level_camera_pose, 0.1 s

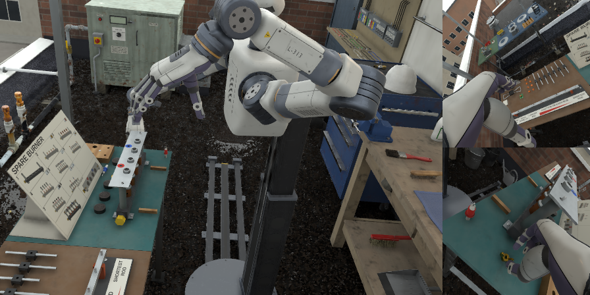R -275 937 1507, 0 100 0, 21 0 -98, 12, tips 15 28 124, 15 66 125, 6 43 75, -10 40 66, -21 39 60. L -65 337 674, 0 100 0, 99 0 13, 96, tips 15 12 123, 21 -106 124, 4 -106 125, -13 -107 122, -28 -104 102. Base. Camera 1832, 5 52 86, 99 -10 0
R431734627500600500521500402012t500500500i500500500m500500500r500500500l500500500 L484584419500600500599500513096t500500500i500500500m500500500r500500500l500500500 B500500500

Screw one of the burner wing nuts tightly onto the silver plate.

R431738627500600500521500402014t500499500i500501500l501500500
